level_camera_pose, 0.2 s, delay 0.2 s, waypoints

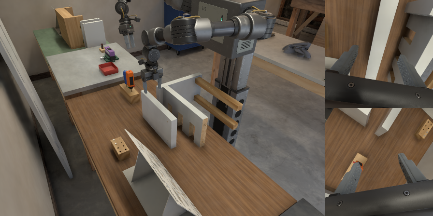R -189 506 1319, 19 93 -32, -22 -27 -94, 72. L -60 666 1096, 0 100 0, 86 0 52, 77. Base. Camera 937, -1 59 81, 100 1 0
R453626580519593468478473406072 L485666524500600500586500552077 B500500500

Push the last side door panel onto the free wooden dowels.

R453626580519593469477473406072 L491683515500600501586500552077
